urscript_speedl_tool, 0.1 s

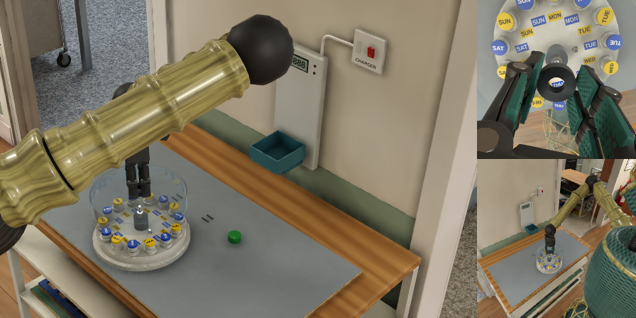R -219 1064 1380, 0 100 -1, 22 0 -97, 37. Base. Camera 1243, 1 58 81, 100 -2 0

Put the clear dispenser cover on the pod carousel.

speedl(in_tool([0.001, -0.002, 0.067, 0.00, 0.00, 0.00]), a=5)
rq_move(184)
set_base([0.000, 0.000, 0.00])
